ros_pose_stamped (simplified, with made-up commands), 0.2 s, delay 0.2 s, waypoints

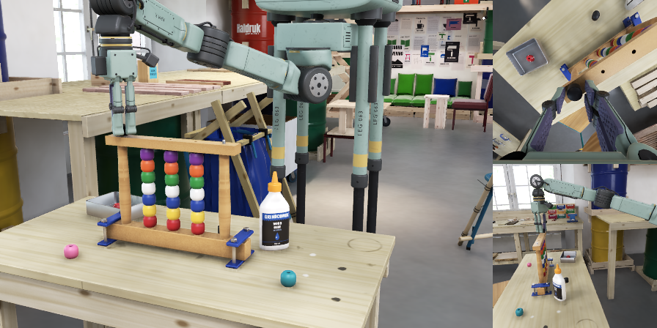R 877 -177 251, 0 0 -100, 54 84 0, 34. Camera 1731 499 414, -88 -41 -23, -42 91 0
pose: {position: {x: 0.8772, y: -0.1772, z: 0.2514}, orientation: {x: -0.283, y: -0.959, z: 0.000, w: 0.001}}
gripper: {position: 0.0339}

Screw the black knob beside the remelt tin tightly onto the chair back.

pose: {position: {x: 0.8768, y: -0.1775, z: 0.2518}, orientation: {x: -0.090, y: -0.996, z: 0.000, w: 0.001}}
gripper: {position: 0.0000}
